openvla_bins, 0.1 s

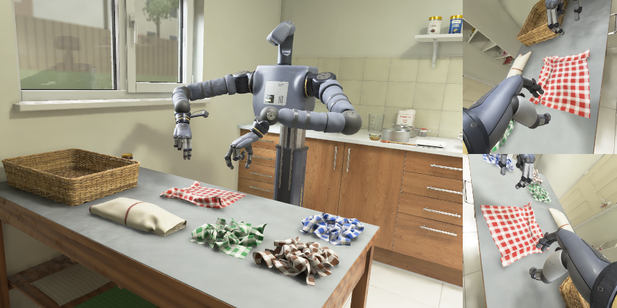R -191 4 1503, -4 98 20, 18 21 -96, 46, tips 15 16 124, 23 77 125, 7 77 125, -10 41 66, -21 39 60. L 31 44 1353, -4 98 21, 98 0 19, 46, tips 15 -16 125, 24 -77 126, 6 -77 125, -10 -40 66, -21 -39 59. Base. Camera 463, 4 -98 -21

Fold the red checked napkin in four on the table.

129 130 129 126 128 126 121 128 128 128 128 128 128 128 128 128 128 128 128 128 128 128 129 131 131 128 128 128 122 128 128 128 128 128 128 128 128 128 128 128 128 128 128 128 128 128 128
